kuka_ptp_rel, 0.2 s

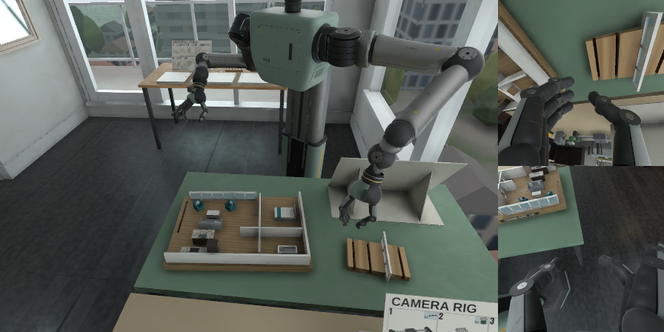R joints -50 23 55 135 -72 -5 133, 300 -378 220, 62 35 -70, 49 -87 0, 56, tips 0 -37 145, 23 98 133, 0 36 147, -23 100 132. L joints 83 102 -115 119 -41 -15 19, 359 496 155, 33 -4 -94, -18 98 -10, 21, tips 0 20 144, 23 -19 146, 0 -19 146, -23 -19 146. Torso joints 930. Base. Camera 1057 698 868, -59 -55 -59, -67 74 -3

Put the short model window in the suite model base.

R: GRIP(56.1)
L: PTP_REL {A1 -1.49, A2 2.12, A3 -0.23, A4 -4.75, A5 2.81, A6 2.20, A7 -0.15}
L: GRIP(21.5)
